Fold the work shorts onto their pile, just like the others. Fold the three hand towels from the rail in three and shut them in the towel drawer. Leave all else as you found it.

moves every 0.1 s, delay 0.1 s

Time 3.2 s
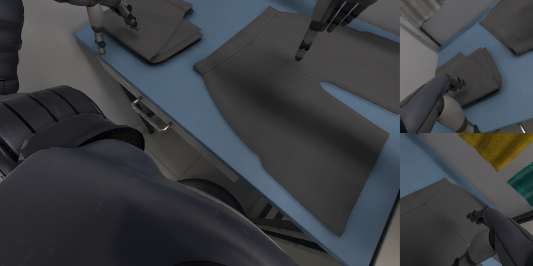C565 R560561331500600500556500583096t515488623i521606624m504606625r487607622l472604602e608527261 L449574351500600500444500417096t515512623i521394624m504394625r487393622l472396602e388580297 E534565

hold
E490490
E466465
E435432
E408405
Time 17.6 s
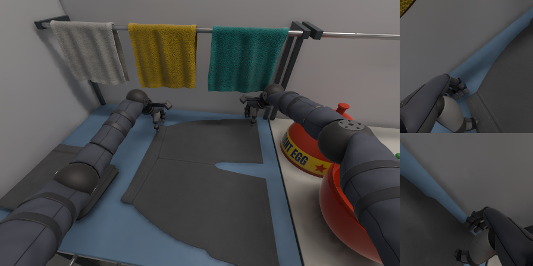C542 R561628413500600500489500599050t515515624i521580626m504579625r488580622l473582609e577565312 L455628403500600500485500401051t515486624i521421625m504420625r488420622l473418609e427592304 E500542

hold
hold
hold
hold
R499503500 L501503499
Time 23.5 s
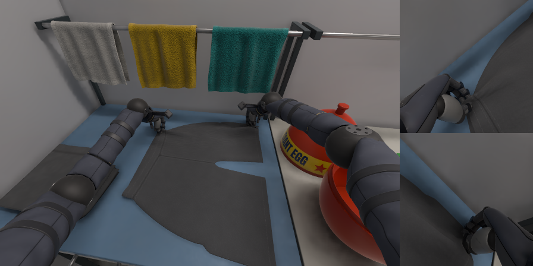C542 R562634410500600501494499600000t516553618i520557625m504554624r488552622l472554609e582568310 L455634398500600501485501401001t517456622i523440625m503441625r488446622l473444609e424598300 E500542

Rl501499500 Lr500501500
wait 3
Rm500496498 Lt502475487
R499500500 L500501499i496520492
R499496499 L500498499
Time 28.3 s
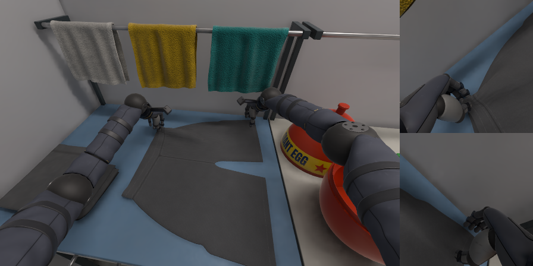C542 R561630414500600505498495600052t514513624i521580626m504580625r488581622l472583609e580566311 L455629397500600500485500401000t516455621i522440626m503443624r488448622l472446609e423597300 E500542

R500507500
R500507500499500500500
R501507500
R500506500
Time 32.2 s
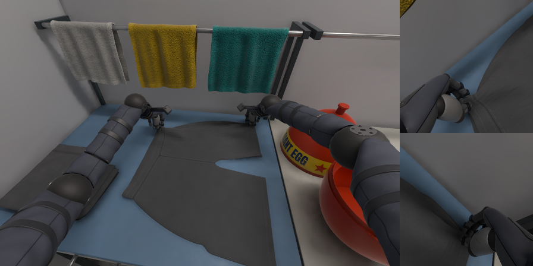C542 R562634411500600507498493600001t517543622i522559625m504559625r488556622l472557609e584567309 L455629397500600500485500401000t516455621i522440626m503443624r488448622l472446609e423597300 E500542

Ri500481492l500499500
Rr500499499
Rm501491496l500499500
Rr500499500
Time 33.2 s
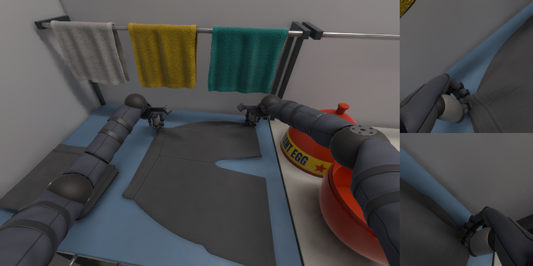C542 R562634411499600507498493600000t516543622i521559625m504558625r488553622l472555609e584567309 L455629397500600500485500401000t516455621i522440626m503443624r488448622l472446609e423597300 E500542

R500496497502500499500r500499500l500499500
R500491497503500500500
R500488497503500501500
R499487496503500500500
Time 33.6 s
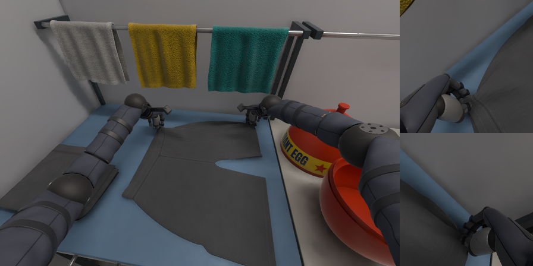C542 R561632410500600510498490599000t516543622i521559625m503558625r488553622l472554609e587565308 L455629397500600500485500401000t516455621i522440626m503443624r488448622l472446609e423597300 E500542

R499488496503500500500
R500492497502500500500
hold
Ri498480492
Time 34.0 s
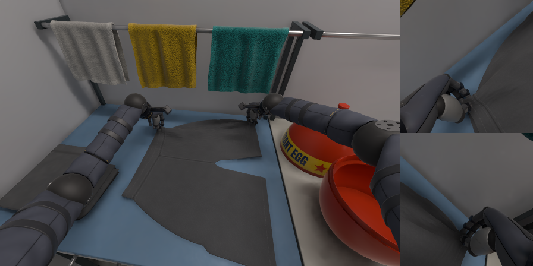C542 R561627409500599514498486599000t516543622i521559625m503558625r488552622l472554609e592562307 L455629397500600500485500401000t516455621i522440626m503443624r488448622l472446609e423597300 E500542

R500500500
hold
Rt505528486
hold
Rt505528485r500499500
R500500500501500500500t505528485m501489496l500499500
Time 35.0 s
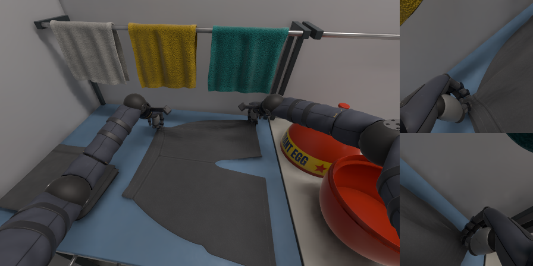C542 R561626408500599517499483599000t514543623i518559626m503557626r488552622l472553609e594561306 L455627396500600503485503401000t516455621i522440626m503443624r488448622l472446609e422598299 E500542

R498485486506502500500 L499489493506500499500
R498484483507502500500r500499500l500499500 L499486492508500499500
R497481481508502500500 L499486490508500498500
R496480480508502500500t504529484 L498486489509500498500
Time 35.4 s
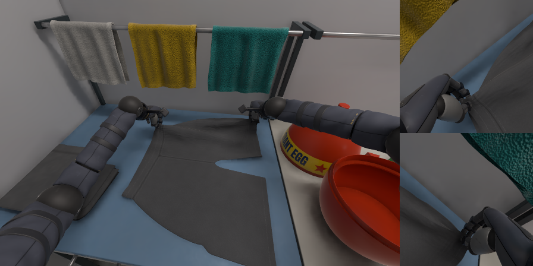C542 R560619401501596527501473596000t515543623i519559626m504558626r488551622l472553609e602557301 L455622393502599514485514402000t516455621i522440626m503443624r488448622l472446609e418601295 E500542

R496480479508502500500 L498487489509500499500
R496481479507502500500 L498488489508500499500
R496480479505502500500 L498488489506500499500
R496479478503502500500 L498488488505500499500
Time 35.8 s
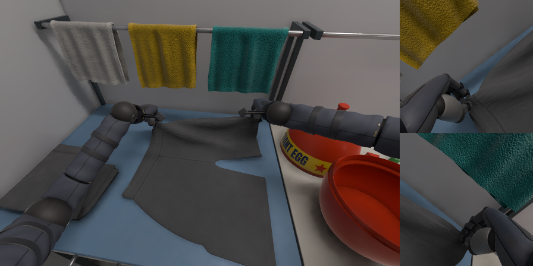C542 R558610393502593538504462592000t515543623i519559626m504558626r488551622l472552609e610556295 L454616389504596526486527405000t516455621i522440626m503443625r488448622l472446609e412606289 E500542

R496478478503502500500 L498489487505500499500
R496478478503501500500e510488490 L497489486505500499500
R496479477502501500500e510489490 L498490485505500499500
R496479476502502500500e508491491 L498491485505500499500
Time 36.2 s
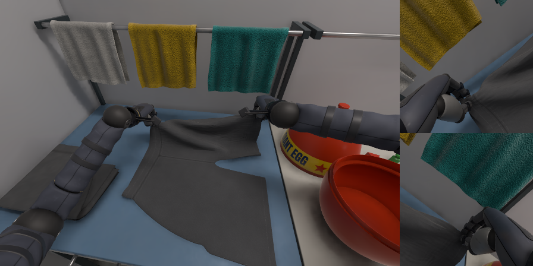C542 R557600383503591542507458590000t515544623i519559626m504558626r488551622l472552609e616553291 L453611383505594534486534407000t516455621i522440626m503443625r488448622l472446609e408608284 E500542

R495481475503502500500e508494491 L498492485505501499500
R495483475503501499500 L497493485504500500500
R495484475502501499500 L497493485504500500500
R496488474501502500500 L498496484503500499500
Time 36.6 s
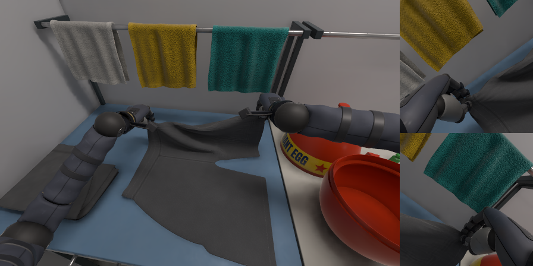C542 R555592372505589546508453588000t515544623i519559626m504558626r488551622l472552609e619550287 L452607377506591541486541410000t516454621i522440626m503443625r488448622l472446609e404610278 E500542

R495490474501502500500 L497497484503500499500
R495490474501501500500 L497496485503500500500
R495490473501501500500 L498496485502500500500
R495492472501502500500 L498497484502500499500
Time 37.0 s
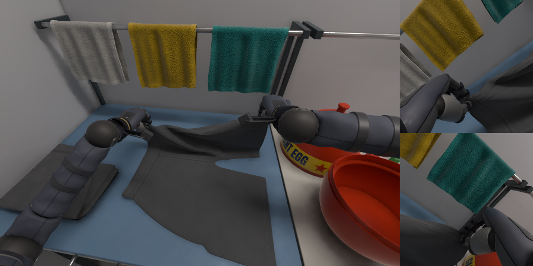C542 R553587360506588548510452587000t515544623i519559626m504558626r488551622l472552609e622548284 L451606370507589545487545412000t516454621i522440626m503443625r488448622l472446609e401612272 E500542

R495493473 L498498484502500499500
R496494474501501499500 L497498485502500500500
R496495476 L498499486502500500500
R496497479500501500500 L498499488502500500500
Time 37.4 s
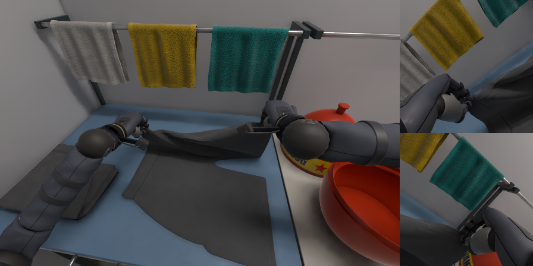C542 R551584350507587549512450586000t515544623i519559626m504558626r488551622l472552609e623547282 L450605364507588547487548413000t516454621i522440626m503443625r488448622l472446609e398613267 E500542

R497498484500501500500 L498499491
R497499488 L499500493501500500500
R498500493 L499500496
hold
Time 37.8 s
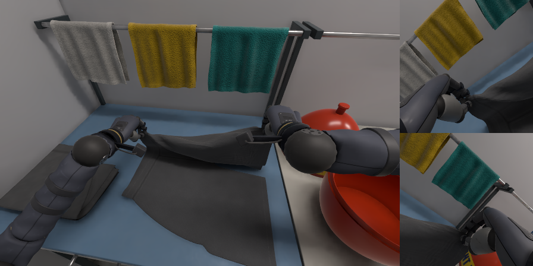C542 R549583342507587550513450586000t515544623i519559626m504558626r488551622l472552609e622547282 L450604360507587550487550414000t516454621i522440626m503443625r488448622l472446609e396614263 E500542

hold
hold
hold
hold
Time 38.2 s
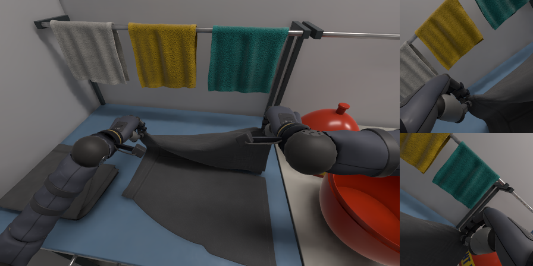C542 R549583342508587549513450586000t515544623i519559626m504558626r488551622l472552609e622547282 L450604360507587549487550414000t516454621i522440626m503443625r488448622l472446609e396614262 E500542

hold
hold
hold
hold
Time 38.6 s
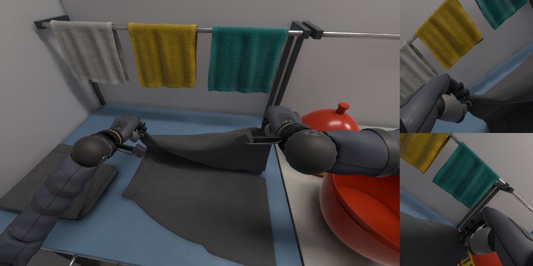C542 R549583342508587549513450586000t515544623i519559626m504558626r488551622l472552609e622547282 L450604360507587549487550414000t516454621i522440626m503443625r488448622l472446609e396614262 E500542

hold
hold
R500499500
R500499501 L500500501 B499500500
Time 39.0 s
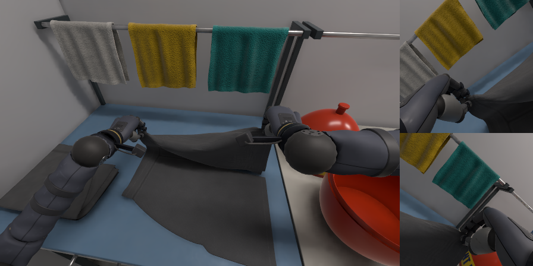C542 R549583342508587549513450586000t515544623i519559626m504558626r488551622l472552609e622547282 L450604360507587549487550414000t516454621i522440626m503443625r488448622l472446609e396614262 E500542

R499499502 L499500502 B498500499
R499500503 L500500503 B497500498
R500500504e498496501 L499499503 B496500498
R500500505 L499499504 B494500498
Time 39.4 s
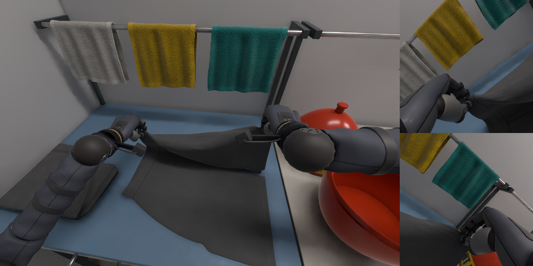C542 R549583343508587549513450586000t515544623i519559626m504558626r488551622l472552609e622547283 L450605361507587549487550414000t516454621i522440626m503443625r488448622l472446609e396614263 E500542

R499499507 L498499506 B493500497
R498499508 L498500507 B492500496
R498500509 L498500507 B492500496
R497500510500499500500 L497500508500499500500 B491500496
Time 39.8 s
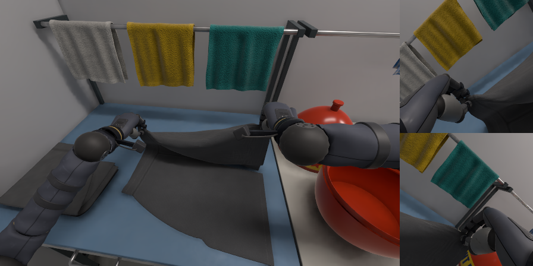C542 R549583347507587549513450586000t515544623i519559626m504558626r488551622l472552609e621546284 L449604364507587549487550414000t516454621i522440626m503443625r488448622l472446609e396614265 E500542

R497500512 L496500509 B489500496
R496500512 L496499510 B488500495
R496499512501499500500 L495499510501499500500 B488500495
R496499514 L495500511 B487500494
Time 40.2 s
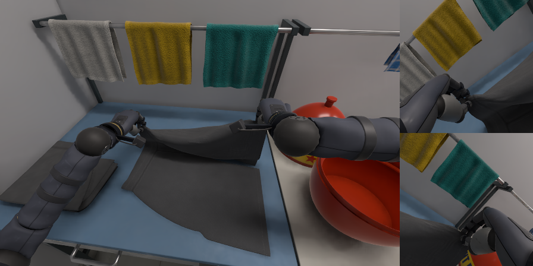C542 R547583352507587549512450586000t515544623i519559626m504558626r488551622l472552609e619546287 L447604368507587550488550414000t516454621i522440626m503443625r488448622l472446609e397613267 E500542

R496500515500499500500 L495500512500499500500 B486500494
R495499515500499500500 L495499512500499500500 B486500494
R494499516 L494499512500498500500 B486500494
R494500517500499500500 L493500512 B485500494
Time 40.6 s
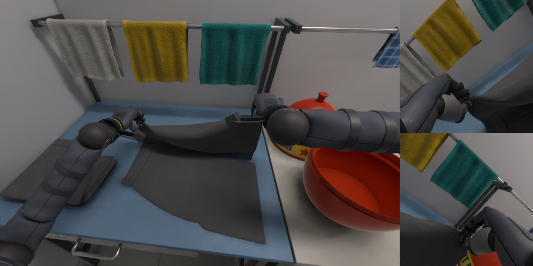C542 R545583359506587550510450586000t515544623i519559626m504558626r488551622l472552609e617546290 L445605373506587550489550414000t516454621i522440626m503443625r488448622l472446609e398612270 E500542

R494500518500498501500 L493499513e499494506 B484500493
R494499517 L493499513501499500500e500494506 B484500493
R494499517501499500500 L493499513501498500500 B483500493
R493499518501498500500 L493500514 B483500493
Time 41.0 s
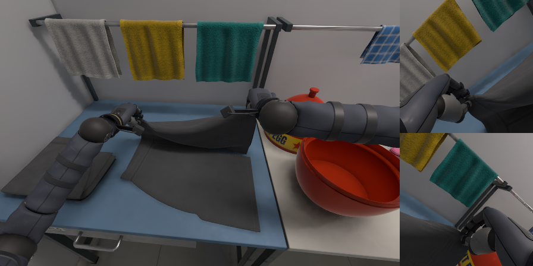C542 R542584367505587549509450586000t515544623i519559626m504558626r488551622l472552609e613546293 L442605379505586550491550414000t516454621i522440626m503443625r488448622l472446609e398611273 E500542

R493499518 L492500514500499500500 B483500493
R493500518500499500500 L492499513500498500500 B484500493
R493500518500498500500 L492500513 B483500493
R493499518 L493500514500499500500 B483500493
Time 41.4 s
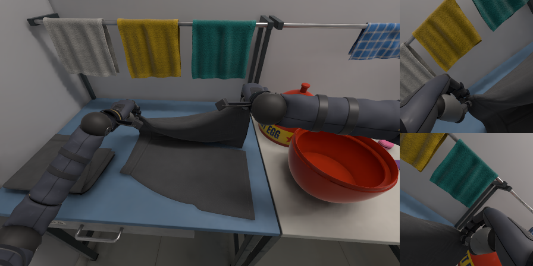C542 R539584375504587550507450586000t515544623i519559626m504558626r488551622l472552609e609547297 L438605385504587550493550414000t516454621i522440626m503443625r488448622l472446609e400609276 E500542

R493499517500499500500 L493499513500499500500 B484500493
R493499517 L492499512500498500500 B484500493
R493500518501499500500 L491500513 B484500493
R492500517501498500500 L492500512501499500500 B484500494
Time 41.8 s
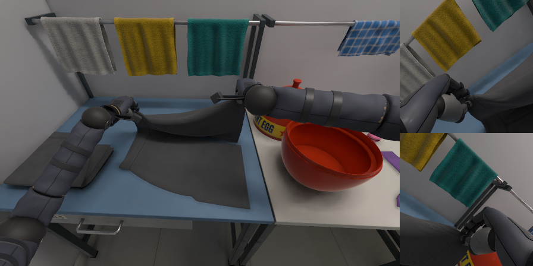C542 R536584383503587549506450587000t515544623i519559626m504558626r488551622l472552609e605547300 L435605391503587550495550413000t516454621i522440626m503443625r488448622l472446609e401607279 E500542

R492499516 L492499511501499500500 B485500494
R493499515500499500500 L492500511500498500500 B486500494
R493500515 L493500511 B486500494
R494501514500499500500 L493500510500499500500 B487500494
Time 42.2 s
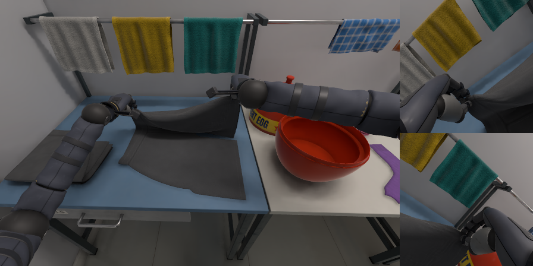C542 R532583390502587550504450587000t515544623i519559626m504558626r488551622l472552609e600547303 L431605397502587550497550413000t516454621i522440626m503443625r488448622l472446609e402606282 E500542

R493500512 L493499509500499500500 B488500495
R494499512501499500500 L493499508 B489500495
R493499512501498500500 L493500508501499500500 B489500496
R494499511 L493500507500498500500 B490500496
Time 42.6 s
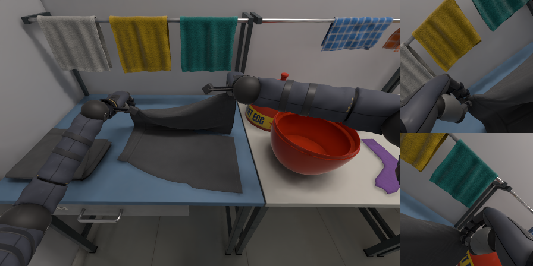C542 R530584395502587550502450587000t515544623i519559626m504558626r488551622l472552609e596548305 L429605400501587550497550413000t516454621i522440626m503443625r488448622l472446609e403604284 E500542

R494499509500499501500 L494499506 B491500496
R496500508 L495499505 B492500496
R496500507500499500500 L496500505501499500500 B493500497
R495499506 L496500504 B494500498
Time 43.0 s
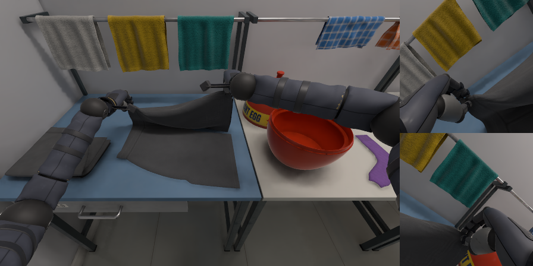C542 R527584400500587550501450587000t515544623i519559626m504558626r488551622l472552609e592548307 L426605404500587550499550413000t516454621i522440626m503443625r488448622l472446609e404602286 E500542

R496499505 L495500502 B496500499
R497499504 L496499501 B497500499
R497500502 L497500501 B498500499
R498500501 L498500501500499500500
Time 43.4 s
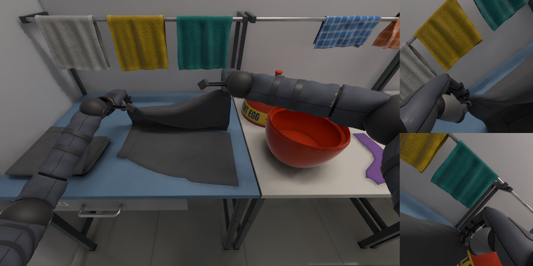C542 R525584402500587550500450587000t515544623i519559626m504558626r488551622l472552609e590548308 L424605405500586551500551414000t516454621i522440626m503443625r488448622l472446609e404602286 E500542

R499500500500499500500 L498499499
hold
hold
R500499500 L500500500
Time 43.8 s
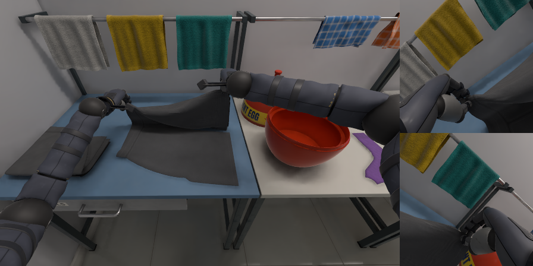C542 R524584402500587550499450587000t515544623i519559626m504558626r488551622l472552609e589548308 L423605404500586550500550414000t516454621i522440626m503443625r488448622l472446609e404602286 E500542

hold
hold
hold
hold
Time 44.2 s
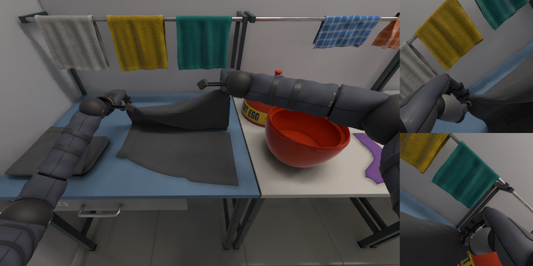C542 R524584403500587550499450587000t515544623i519559626m504558626r488551622l472552609e589548308 L423605405500586550500550414000t516454621i522440626m503443625r488448622l472446609e404602286 E500542

hold
hold
hold
R500500494 L500500496
R500500487501500500500 L500500492
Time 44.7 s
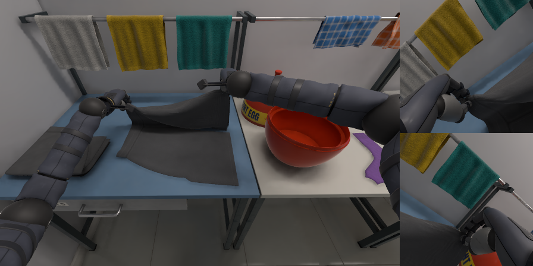C542 R524584402500587550499450587000t515544623i519559626m504558626r488551622l472552609e589548308 L423605404500586550500550414000t516454621i522440626m503443625r488448622l472446609e404602286 E500542

R500500480 L499500489501500500500
R500501476501500500500 L499501486
R500503473501500500500 L499502484501500500500
R500504471501500500500 L499503484502500500500
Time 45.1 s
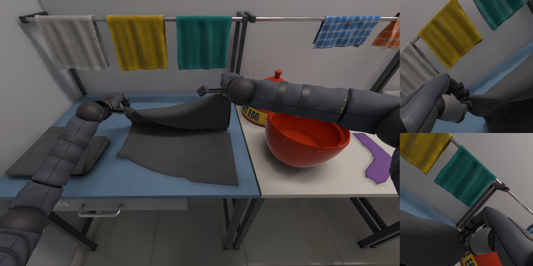C542 R524584395500586551500449586000t515544623i519559626m504558626r488551622l472552609e594548306 L423605400500586551500551414000t516454621i522440626m503443625r488448622l472446609e401604282 E500542

R500505471501501500500 L499504484
R500506471502501500500 L500504484501501500500
R500507471 L499504484501501500500
R500508472501500500500 L499505484502500500500
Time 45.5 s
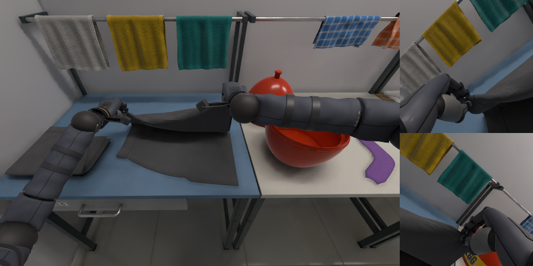C542 R524587380500584554500446584000t515544623i519559626m504558626r488551622l472552609e599549303 L423607392500585553500553415000t516454621i522440626m503443625r488448622l472446609e398607276 E500542

R500508473501500500500 L499505485
R500509474 L499506486501500500500
R500512474501500500500e505500497 L499506486
R499515474e497482500 L500508486
